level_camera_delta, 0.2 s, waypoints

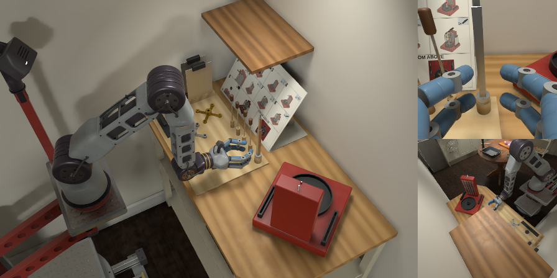R 75 1299 1027, 89 20 42, 43 0 -90, 28, tips 18 -22 146, 18 22 147, -18 22 146, -18 -22 146. Base. Camera 1421, -4 77 64, 100 5 0

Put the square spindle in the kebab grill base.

R509503512500497498501t500500500i500500500m500500500r500500500 B500500500
